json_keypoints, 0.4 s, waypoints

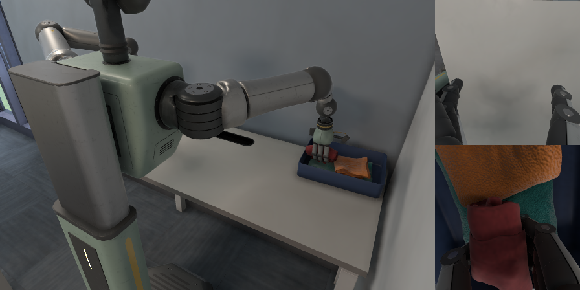R 659 -434 44, 4 -10 -99, -100 6 -4, 13, tips 0 -26 145, 23 4 147, 0 5 147, -23 3 146. L 419 352 155, 0 0 -100, 100 -7 0, 126, tips 0 76 145, 23 -103 129, 0 -74 147, -23 -102 130. Base. Camera -426 -589 726, 73 45 -52, 52 -85 -1
{"right": {"points": [654.0, -422.2, 163.2, 675.2, -434.7, 44.6, 641.8, -432.8, 43.1], "thumb": [0.0, -25.8, 145.1], "index": [23.0, 3.7, 146.5], "middle": [0.0, 5.3, 147.5], "ring": [-23.0, 3.1, 145.8]}, "left": {"points": [419.0, 352.2, 275.2, 492.3, 346.7, 155.4, 346.5, 357.5, 154.9], "thumb": [0.0, 76.2, 145.1], "index": [23.0, -102.7, 129.0], "middle": [0.0, -73.9, 146.7], "ring": [-23.0, -101.6, 130.1]}, "base": [0.0, 0.0, 0.000]}

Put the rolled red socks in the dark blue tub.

{"right": {"points": [654.3, -422.1, 162.8, 681.2, -434.9, 44.4, 636.4, -432.3, 42.5], "thumb": [0.0, -32.8, 146.1], "index": [23.0, 23.7, 149.5], "middle": [0.0, 23.3, 149.5], "ring": [-23.0, 24.1, 149.8]}, "left": {"points": [419.4, 352.0, 275.0, 492.6, 346.6, 155.2, 346.9, 357.3, 154.8], "thumb": [0.0, 76.0, 145.2], "index": [23.0, -102.6, 129.1], "middle": [0.0, -74.1, 146.1], "ring": [-23.0, -103.4, 128.1]}}
